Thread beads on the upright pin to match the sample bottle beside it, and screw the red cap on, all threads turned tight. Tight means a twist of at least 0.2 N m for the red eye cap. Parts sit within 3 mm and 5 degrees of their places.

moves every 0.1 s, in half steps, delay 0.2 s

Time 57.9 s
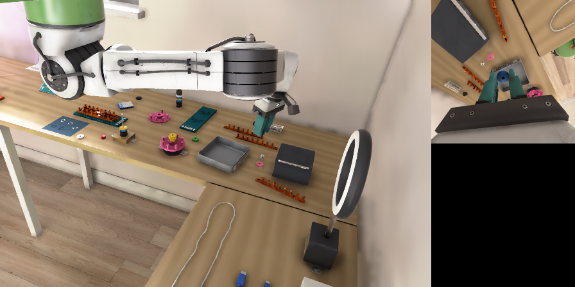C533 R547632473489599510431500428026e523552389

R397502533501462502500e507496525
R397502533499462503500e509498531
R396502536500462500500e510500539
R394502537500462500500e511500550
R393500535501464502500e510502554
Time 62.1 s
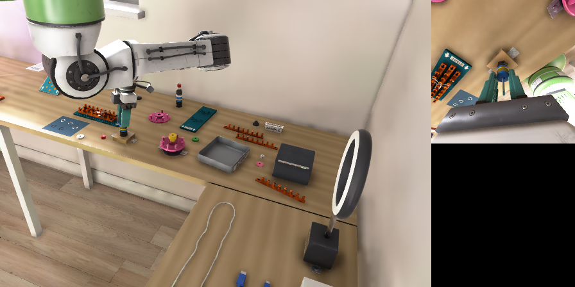C533 R429659512488599491558500418026e507574476

hold
R500500500500500500514
hold
hold
hold
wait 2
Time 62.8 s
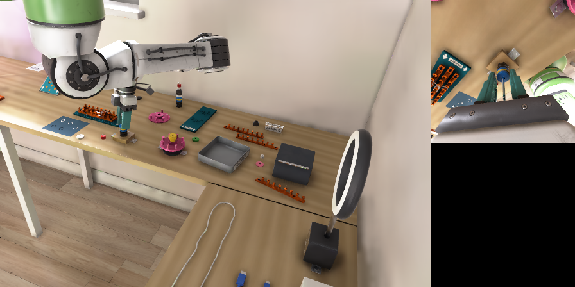C533 R429660512488599491558500418034e507574476

R499498498
R499486498
R500470500
R501442502e506454498
R500418500
R495404498
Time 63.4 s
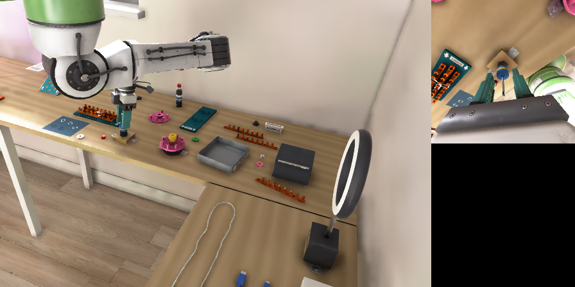C533 R429657512488599491558500418040e507573476

R488406498
R475436498501500497500
R461472495502500495500e473474529
R441514495504500494500e456500549
R428546494504500494500e445526560
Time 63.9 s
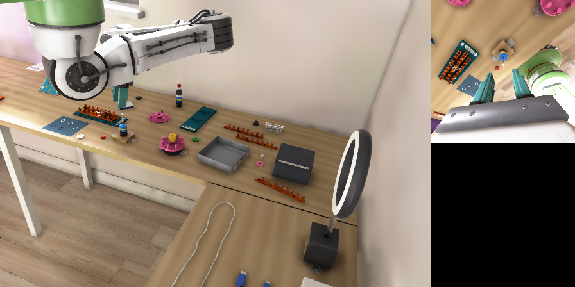C533 R427636512489599492557500418040e507559476

R418566492506500493500
R415568491506500493500
R413568490506500493500
R414568491506500493500
R421564493506500493500
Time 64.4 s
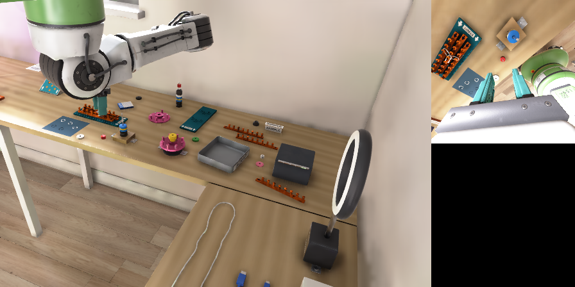C533 R406649510495600496558500418040e487568495

R434556493504500494500e422542536
R459544496e450530519
R481532497e479520507
R497518497
hold
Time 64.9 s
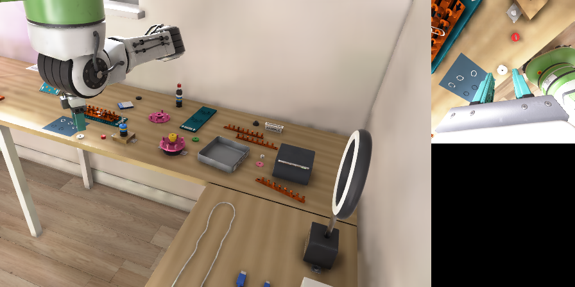C533 R390662508500600499558499418040e471577502

hold
R501506502
R501514502
R500526500
R499530498
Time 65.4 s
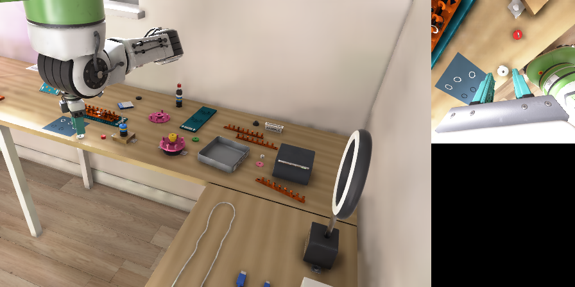C533 R389666508500600500558500418040e471579502

R499528498
R500520500
R500510500
hold
hold
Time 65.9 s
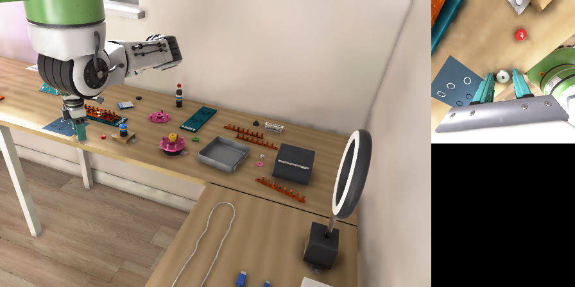C533 R389672508500600500558500418040e470584502

R500500500502500499460
hold
hold
hold
hold
hold
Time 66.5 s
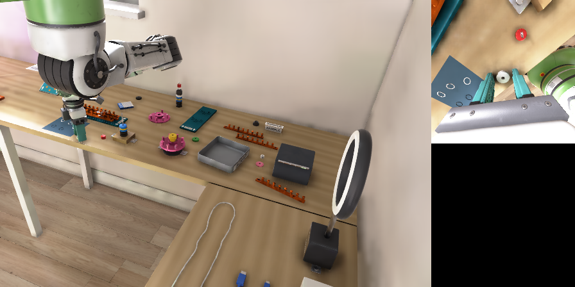C533 R389673508500600500558500418039e470584502

hold
hold
R500496500
R500486500
R500472500
R502448499
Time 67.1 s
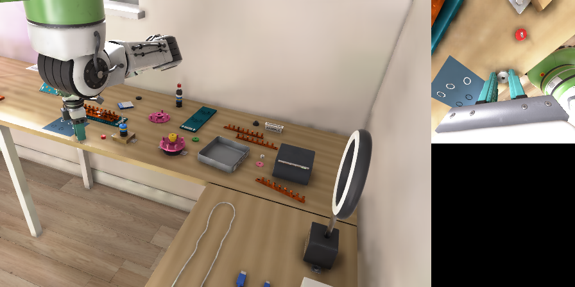C533 R389672508500600500558500418026e470584502

R509428501e518444501
R525414502
R543412503
R565424505
R582440508
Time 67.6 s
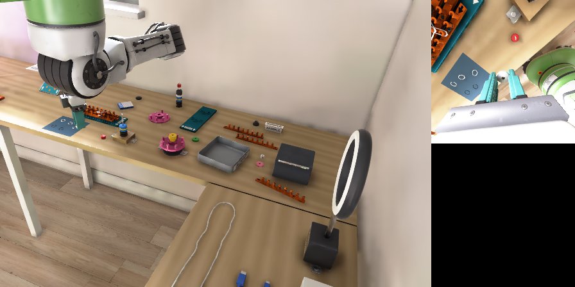C533 R392658509500600501558501418026e474574502

R593448508
R595450509e579448440
R591452509e569448438
R585454509e563456438
R570466507e551466446
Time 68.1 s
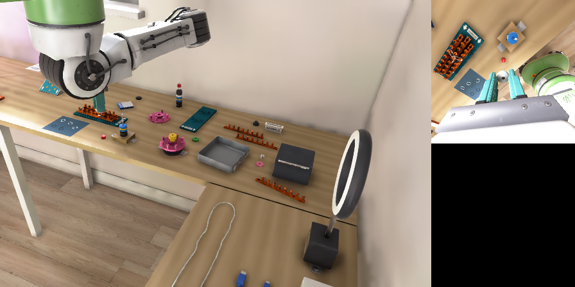C533 R413641511500600501558500418026e493560490

R552478504
R527498502
R512508502
R503512501
hold
